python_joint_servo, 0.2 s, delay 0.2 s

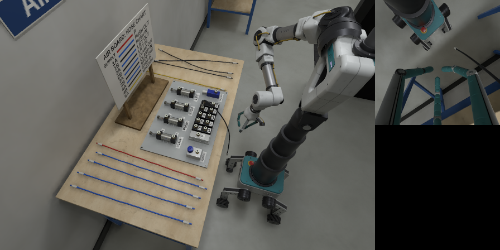R joints 48 37 -122 130 18 -82 93, 240 -81 762, 15 -4 -99, 93 34 13, 26, tips 0 -20 199, 17 10 199, -17 10 200. Torso joints 490. Base. Camera 331 692 1841, 17 -53 -83, -95 -30 -1
arm.servo_j([0.838, 0.651, -2.137, 2.267, 0.306, -1.438, 1.628])
arm.gripper.move(0.026)
arm.move_thumb(0.000, -0.020, 0.199)
arm.move_index(0.017, 0.010, 0.199)
arm.move_middle(-0.017, 0.010, 0.200)
torso.move(0.490)
base.move(0.000, 0.000, 0.000)

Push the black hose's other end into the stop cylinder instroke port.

arm.servo_j([0.753, 0.467, -2.098, 2.013, 0.297, -1.362, 1.690])
arm.move_index(0.017, 0.010, 0.200)
arm.move_middle(-0.017, 0.009, 0.200)
